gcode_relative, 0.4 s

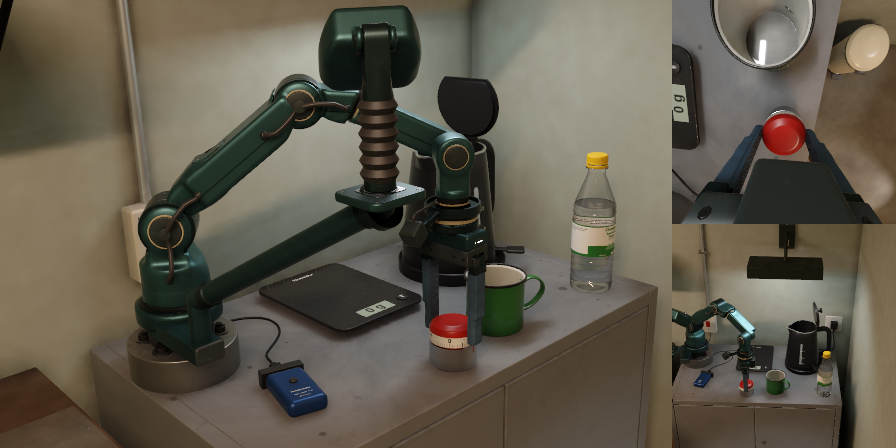R 262 -245 952, 0 0 -100, 3 -100 0, 61. Camera -466 -909 1426, 60 74 -32, 77 -64 -5

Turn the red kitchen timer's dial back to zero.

G91 G1 X0.0 Y-0.4 Z0.0 A0.0 B0.0 C37.8 S52.0
